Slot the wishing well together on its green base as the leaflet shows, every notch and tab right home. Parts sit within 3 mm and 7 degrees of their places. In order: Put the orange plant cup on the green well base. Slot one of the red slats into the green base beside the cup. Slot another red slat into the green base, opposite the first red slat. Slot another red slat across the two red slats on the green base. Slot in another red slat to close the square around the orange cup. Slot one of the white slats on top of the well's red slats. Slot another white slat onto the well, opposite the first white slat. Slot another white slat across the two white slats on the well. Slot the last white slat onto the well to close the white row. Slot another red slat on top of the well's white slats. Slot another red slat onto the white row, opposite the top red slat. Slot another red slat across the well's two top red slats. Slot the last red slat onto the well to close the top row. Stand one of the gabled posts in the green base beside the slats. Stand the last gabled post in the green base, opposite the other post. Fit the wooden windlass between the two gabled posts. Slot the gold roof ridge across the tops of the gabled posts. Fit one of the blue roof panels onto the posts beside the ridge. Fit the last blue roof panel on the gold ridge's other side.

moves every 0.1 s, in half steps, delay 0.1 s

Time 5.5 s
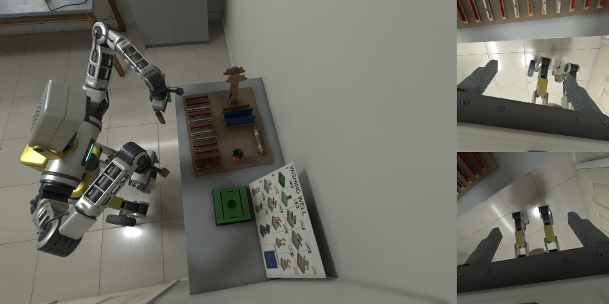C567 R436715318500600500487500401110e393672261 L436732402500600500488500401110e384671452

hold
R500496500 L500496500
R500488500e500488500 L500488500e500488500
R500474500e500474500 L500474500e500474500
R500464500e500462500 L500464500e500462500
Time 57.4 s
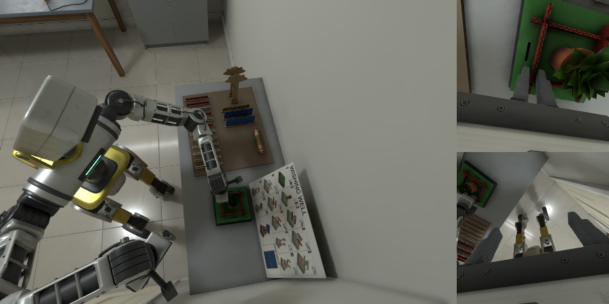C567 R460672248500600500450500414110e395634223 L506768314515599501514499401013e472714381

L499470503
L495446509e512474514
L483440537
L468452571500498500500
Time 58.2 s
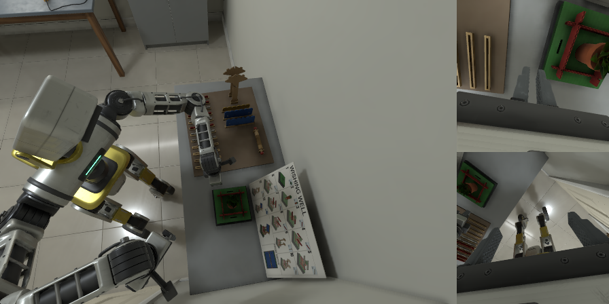C567 R460672249500600500450500414110e395634223 L497756332516599501516498401013e470708401

L451508604503498501500
L453508603
L453508603500496500500
L453508603
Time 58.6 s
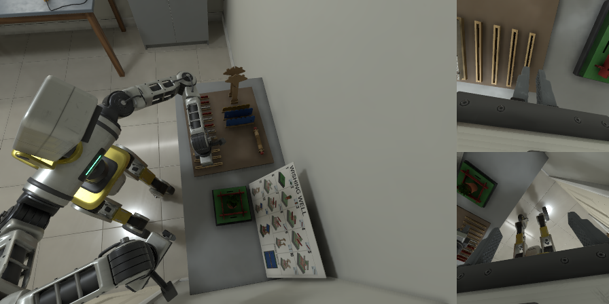C567 R460672248500600500450500414110e395634223 L487757354516599502517499402013e458701423

L453508603
L455510603501498502500
L456522595
L461538584503498501500
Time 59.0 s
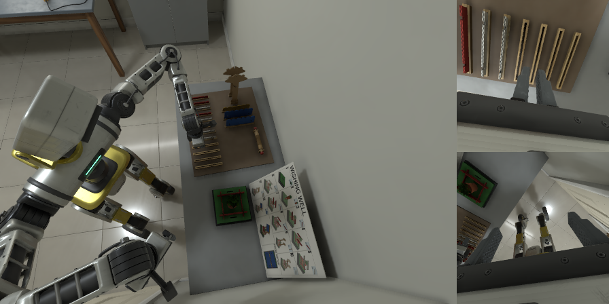C567 R460672248500600500450500414110e395634223 L477759377516599502519499402013e443682439

L475548557
L488548526500498500500
L497532508
hold
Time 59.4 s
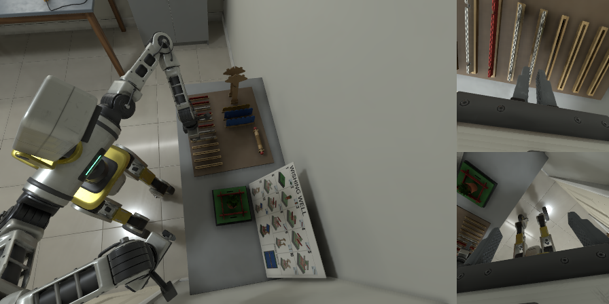C567 R460672248500600500450500414110e395634223 L471768389516599503520500402013e438673441

hold
hold
L501520497
L501538497
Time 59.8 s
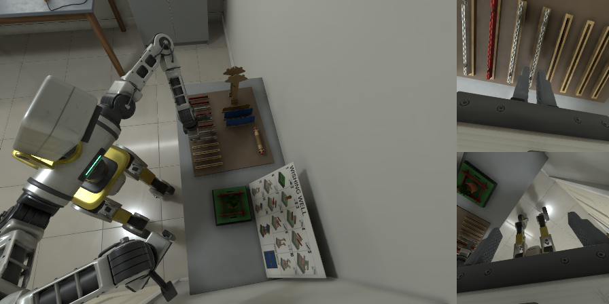C567 R460672248500600500450500414110e395634223 L471770389516599503521500402013e438674441

L500530500
hold
hold
L499500498
L500500500500500500487
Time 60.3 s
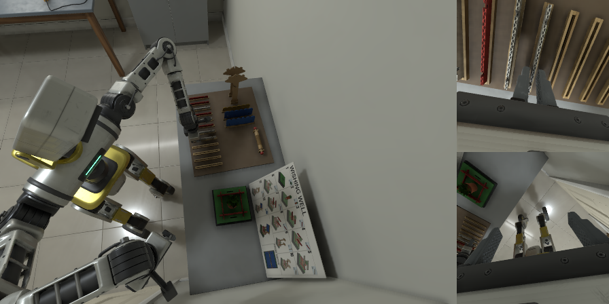C567 R460672248500600500450500414110e395634223 L471775389516599503521500402013e440678440

hold
L500500500
hold
L500496500
L502472499
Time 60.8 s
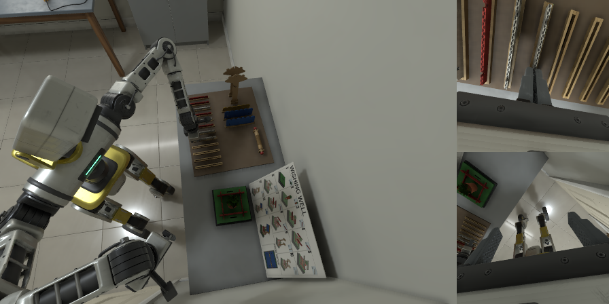C567 R460672248500600500450500414110e395634223 L471775389516599503521500402003e440678440

L504444494500504500500
L517428476500516500500
L531428458501526502500
L540446445501534502500
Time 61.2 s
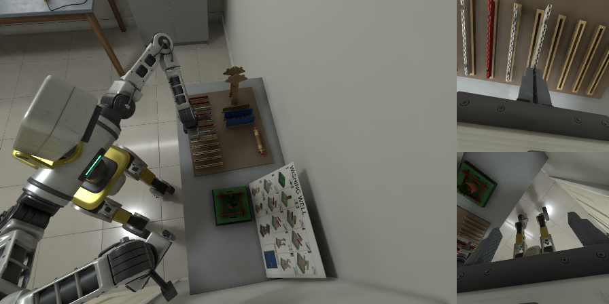C567 R460672248500600500450500414110e395634223 L472765387516599502516500401003e438673441

L543468439500538500500
L546480435500538500500
L546480435500538500500
L546480435500538500500e546552466
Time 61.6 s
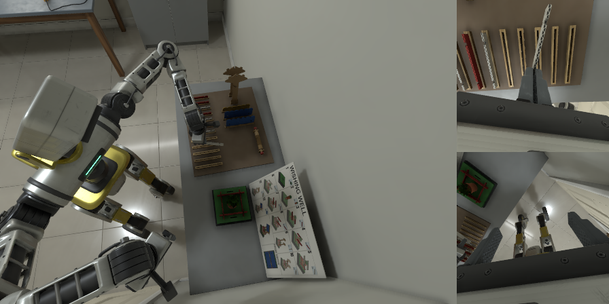C567 R460672248500600500450500414110e395634223 L481756374515599498489500401003e444683438

L544480436500540500500
L547478437499540498500
L545480438499538498500
L544480436499538498500
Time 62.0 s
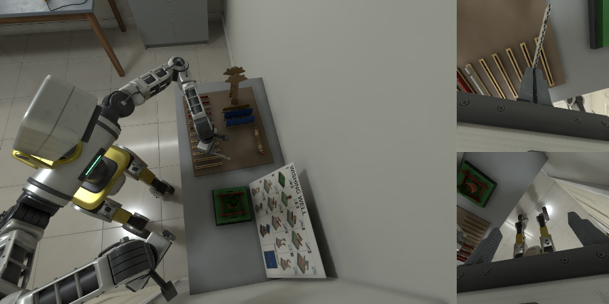C567 R460672248500600500450500414110e395634223 L491752361514599494461500408003e454693429

L544480436500538500500
L544480436502538499500
L544480436499538498500
L544480436499540498500
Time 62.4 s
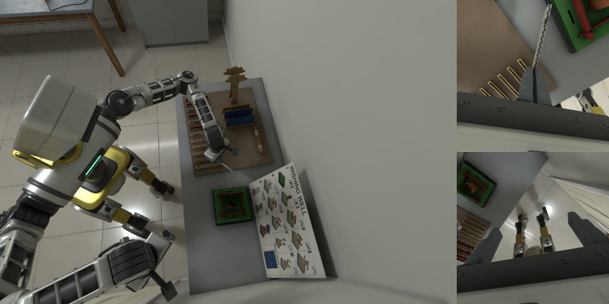C567 R460672248500600500450500414110e395634223 L501748347512599490436500423003e464700417

L545478438500540500500
L543478439500538500500
L542480437499538498500
L542480437499538498500
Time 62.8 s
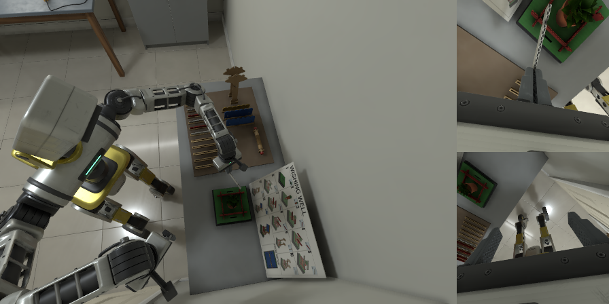C567 R460672248500600500450500414110e395634223 L510743333508599487417500445003e472701403

L545480438501538497500
L545486438501538497500
L542498441500538500500
L532528455500530500500
